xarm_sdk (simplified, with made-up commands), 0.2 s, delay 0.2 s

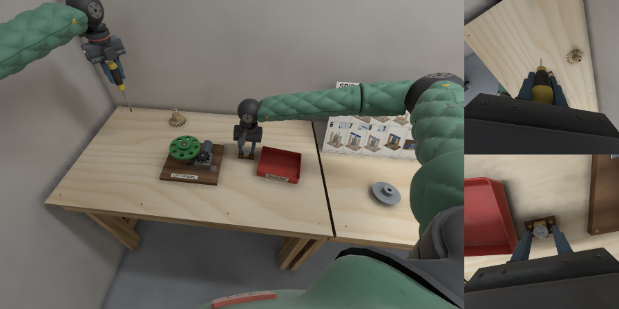R 694 -275 43, 0 0 -100, 41 91 0, 42. L 923 147 332, 0 0 -100, 47 -88 0, 29. Base. Head -18 49. Camera 141 -26 720, 61 -20 -76, -31 -95 0
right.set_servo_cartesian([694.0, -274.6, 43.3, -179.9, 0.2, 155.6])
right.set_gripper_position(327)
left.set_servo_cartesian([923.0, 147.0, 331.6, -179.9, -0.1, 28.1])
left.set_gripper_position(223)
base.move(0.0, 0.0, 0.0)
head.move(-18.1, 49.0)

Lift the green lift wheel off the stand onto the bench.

right.set_servo_cartesian([699.5, -221.9, 109.0, -180.0, 0.2, 155.6])
right.set_gripper_position(497)
left.set_servo_cartesian([922.8, 147.3, 332.0, -180.0, 0.0, 28.1])
left.set_gripper_position(4)
head.move(-18.0, 48.9)
